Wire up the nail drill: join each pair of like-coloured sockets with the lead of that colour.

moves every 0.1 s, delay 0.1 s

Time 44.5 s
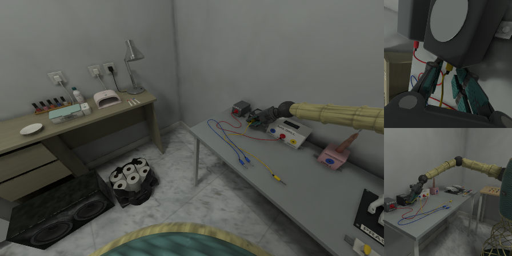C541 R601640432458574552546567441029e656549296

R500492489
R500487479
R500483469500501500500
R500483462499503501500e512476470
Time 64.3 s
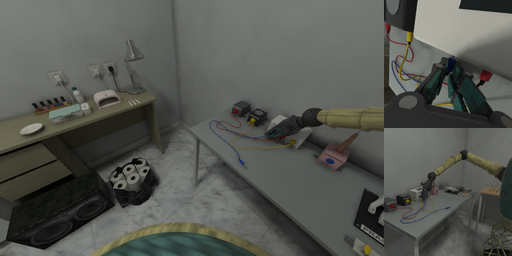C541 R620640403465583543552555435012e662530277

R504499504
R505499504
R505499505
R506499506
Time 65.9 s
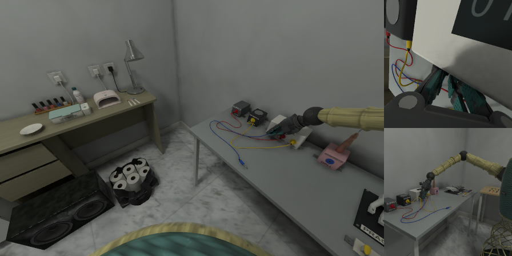C541 R623640405465583544552556435012e662532277

hold
R499495497
R498493493
R495488487
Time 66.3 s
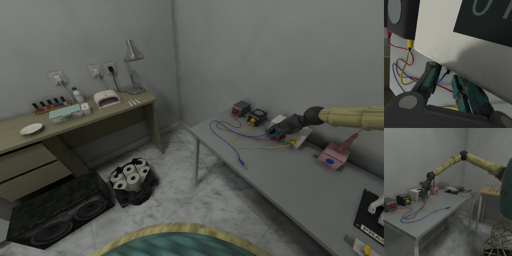C541 R623639404465583544552556435029e662532277

R491483482
R485482478499502501500e498480484
R481485477497505502500e495477486
R478488478495511505500
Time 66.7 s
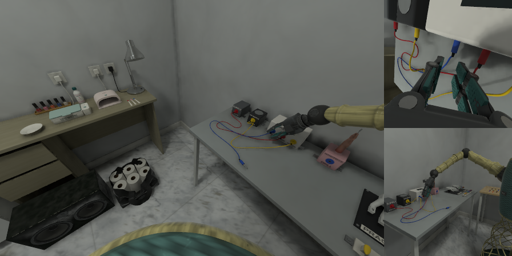C541 R617631395466583544548555432029e661522269

R475490480493517509500
R473493481491521511500
R472495481490523512500
R472496482489524513500
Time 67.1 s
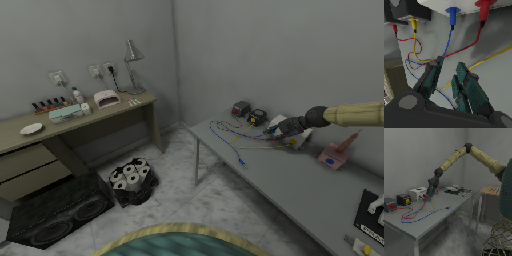C541 R607628387466583544522552418029e655511268

R472497482488525512500
R472499483486526510500
R471500484484526507500e451463520
R470501484482526504500e442463524
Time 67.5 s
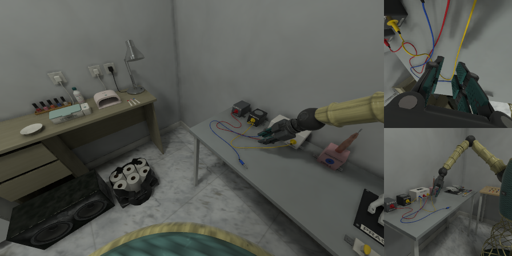C541 R595627379469586541479535409029e641496272

R471503484481526502500e433465526
R471504484482527501500e427469527
R472505485484527500500e425474526
R472506486485527499500
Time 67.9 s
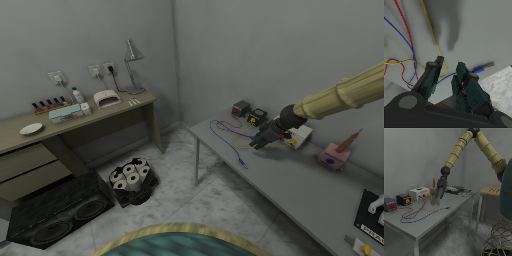C541 R581629371481595525438508422029e605478286

R472508486485527498500
R473510486486527497500
R474512487487526496500
R479513489488521495500
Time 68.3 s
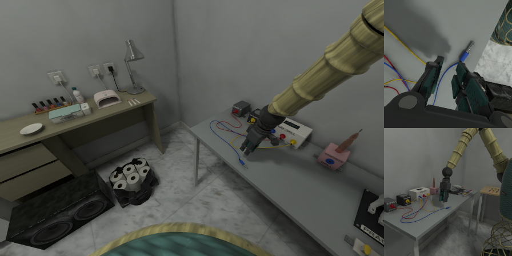C541 R570633366491599512414498449029e579474293

R484514493491514494500
R491512496494508495500
R497509498
R500504499499500500500e500504504
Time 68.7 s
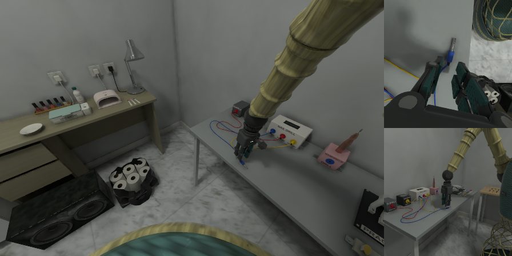C541 R564638363500600501406500466029e553478301

R500502500499499500500e503501502
hold
R499500500
hold
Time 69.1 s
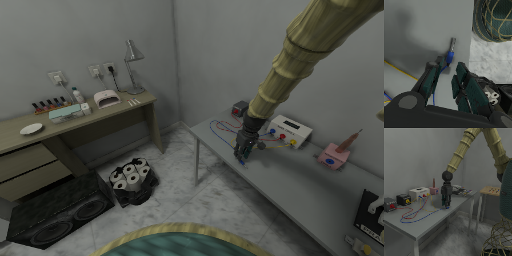C541 R564639363500600500406500466029e553479302

R502504499500501500500
R502511498500503500500
R502515498500503500500
R502514498500503500500
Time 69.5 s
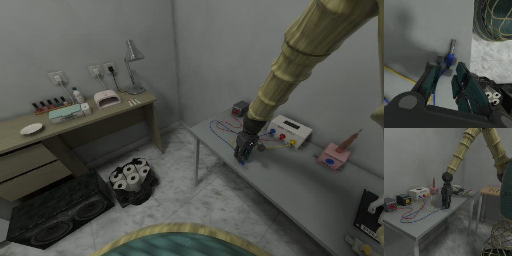C541 R565642362500600500405500468029e553480303

R501511499
R500509499501501500500
R500505500
R500502500500500500500
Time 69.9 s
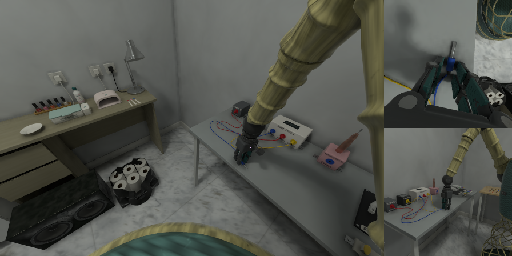C541 R565647362500600500404500471029e554483307

R499501500500500500472
R499501500
hold
hold
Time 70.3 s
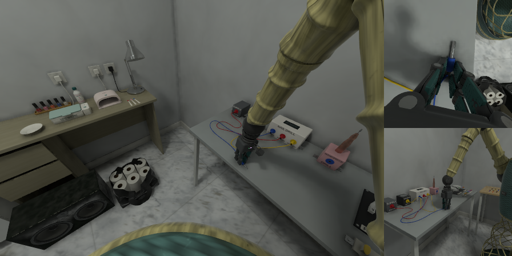C541 R565647362500600500404500471013e554483307

hold
hold
R501495500
R504488499500498500500
R511480495500493500500
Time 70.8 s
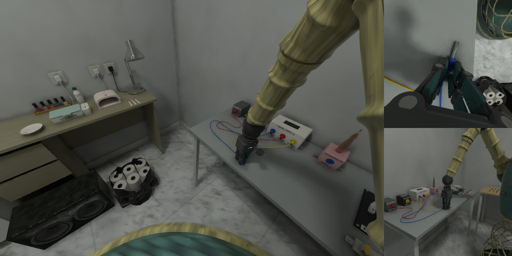C541 R565647362500600500404500471013e554483306

R520475492501488501500
R527477488504483503500e550481472
R531481486508478505500
R533485486511475506500e572488464
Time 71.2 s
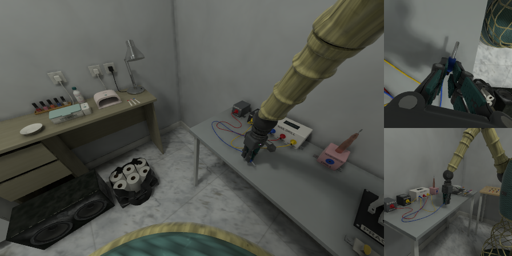C541 R573637359498600503411499455013e566475297

R533487485512475505500e570493461
R532490485513476504500e570498459
R532492485514476503500e570504457
R533495485514478503500e569510455
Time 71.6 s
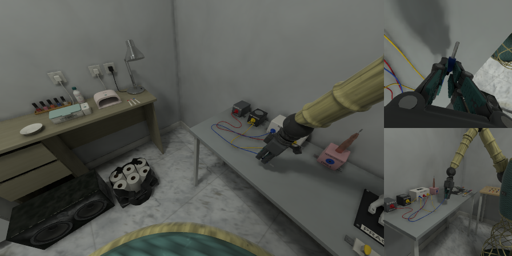C541 R588631352486597519434505425012e598472280

R532496486514479502500e566515453
R531496487515480501500e564520451
R531498487515480500500e562524449
R533499488516481499500e559530447
